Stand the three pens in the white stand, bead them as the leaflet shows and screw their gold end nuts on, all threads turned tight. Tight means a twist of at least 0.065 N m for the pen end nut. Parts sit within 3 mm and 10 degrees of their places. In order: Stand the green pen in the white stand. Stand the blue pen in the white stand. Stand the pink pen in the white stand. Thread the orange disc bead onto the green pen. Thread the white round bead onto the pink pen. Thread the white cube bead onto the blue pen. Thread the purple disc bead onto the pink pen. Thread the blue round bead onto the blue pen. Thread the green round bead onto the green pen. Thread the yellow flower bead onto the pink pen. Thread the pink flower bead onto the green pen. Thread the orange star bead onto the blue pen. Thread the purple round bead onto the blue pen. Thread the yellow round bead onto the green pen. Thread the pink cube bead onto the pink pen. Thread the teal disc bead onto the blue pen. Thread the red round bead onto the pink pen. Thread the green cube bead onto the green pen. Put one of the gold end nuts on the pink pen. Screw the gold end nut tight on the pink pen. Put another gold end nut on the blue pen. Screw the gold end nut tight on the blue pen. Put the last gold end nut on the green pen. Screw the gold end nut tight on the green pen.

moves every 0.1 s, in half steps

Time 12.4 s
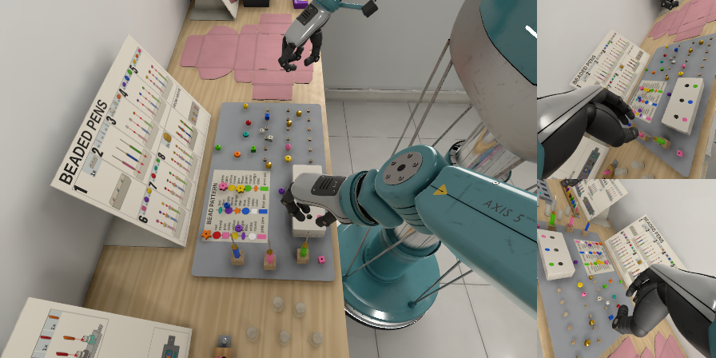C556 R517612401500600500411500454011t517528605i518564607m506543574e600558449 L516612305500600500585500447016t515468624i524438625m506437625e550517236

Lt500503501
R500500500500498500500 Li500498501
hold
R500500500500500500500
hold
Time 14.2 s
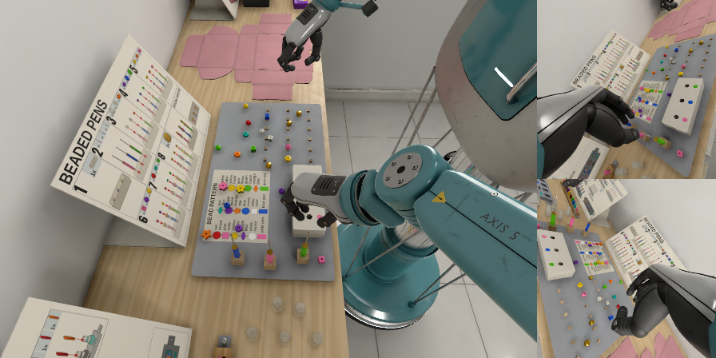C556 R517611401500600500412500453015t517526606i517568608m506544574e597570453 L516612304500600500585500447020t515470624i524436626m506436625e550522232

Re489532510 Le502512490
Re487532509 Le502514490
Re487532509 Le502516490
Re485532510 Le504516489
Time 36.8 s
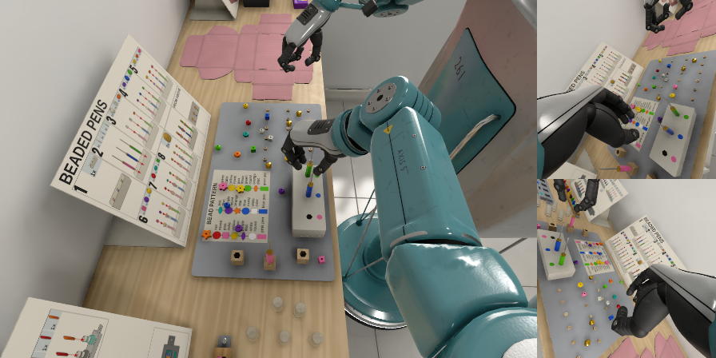C556 R517612401500600500412500453015t517526606i517568608m506544574e580599459 L516611329500600500584500446020t515471624i524436625m507436626e535551242

L443504417
L446522415
L450532418
L459540427500498500500e540506464
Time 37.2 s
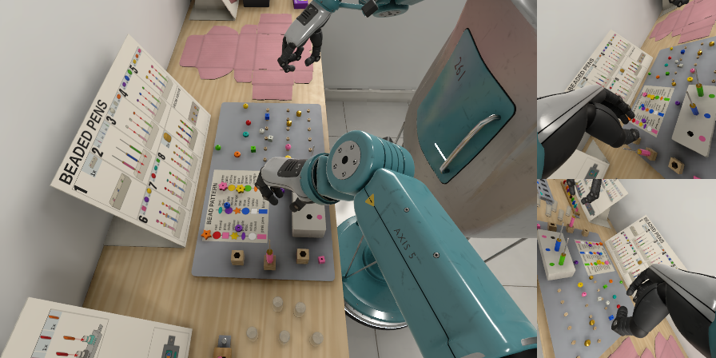C556 R517612401500600500412500453015t517526606i517568608m506544574e580599459 L504615311500600500584500446020t515471624i524436625m507436626e547552229

L467540438
L476532456
L487522473
L495510489
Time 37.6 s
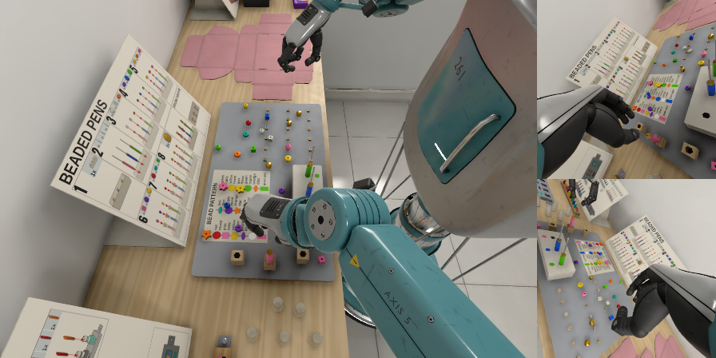C556 R517612401500600500412500453015t517526606i517568608m506544574e580599459 L499621301500600500584500446020t515471624i524436625m507436626e551553225

hold
hold
L500512500
L499526498
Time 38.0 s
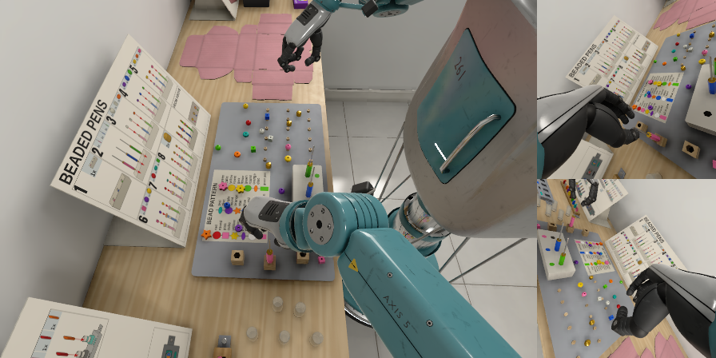C556 R517612401500600500412500453015t517526606i517568608m506544574e580599459 L499622301500600500584500446020t515471624i524436625m507436626e552554225

L499546498
L499562498
L500568500
L500566500
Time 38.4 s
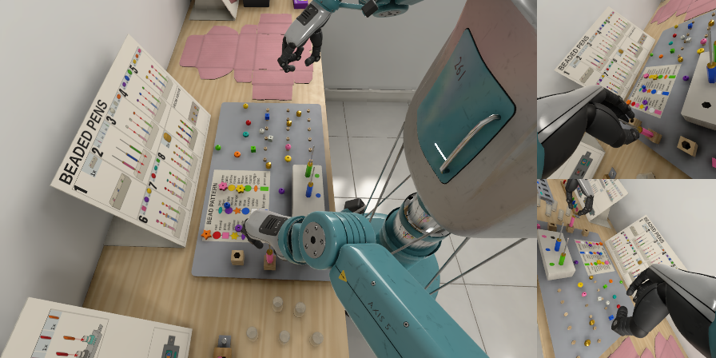C556 R517612401500600500412500453015t517526606i517568608m506544574e580599459 L499633300500600500584500446020t515471624i524436625m507436626e550560227

L502550499
L502532499
L500516500
hold
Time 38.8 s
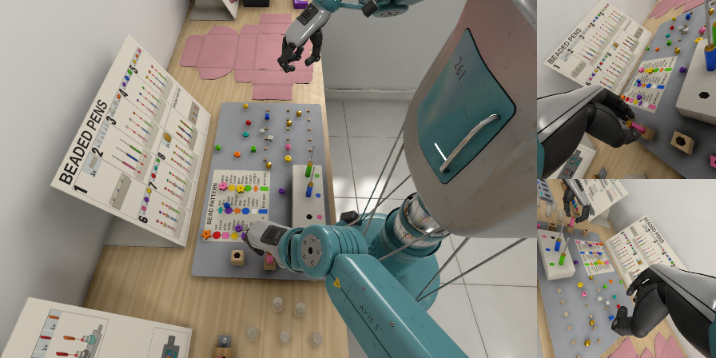C556 R517612401500600500412500453015t517526606i517568608m506544574e580599459 L499642300500600500584500446020t515471624i524436625m507436626e550564228

hold
Lt500497500i500502500m500504500
Lt500495500i500505500m500506500
hold
